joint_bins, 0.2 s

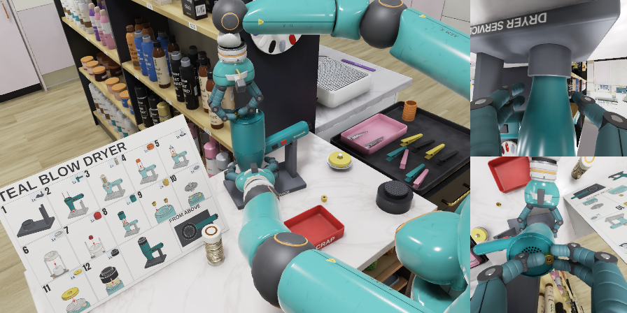R joints 99 58 -76 64 -81 93 166, 587 -290 245, 2 1 -100, 75 66 2, 8, tips 0 -13 129, 12 11 130, -12 13 131. L joints 91 -4 -102 43 -40 -10 51, 571 -312 85, 50 -80 -34, 85 53 1, 74, tips 0 46 145, 12 -45 146, -12 -46 147. Torso joints 478. Base. Camera 197 410 735, 40 -69 -60, -89 -45 -8

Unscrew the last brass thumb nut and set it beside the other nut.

128 127 128 127 127 130 118 0 128 130 128 128 127 127 128 127 128 128 128 128 128 128 128 128 151 128 128 128 128 128 128 128 128 128 128 128 128 128
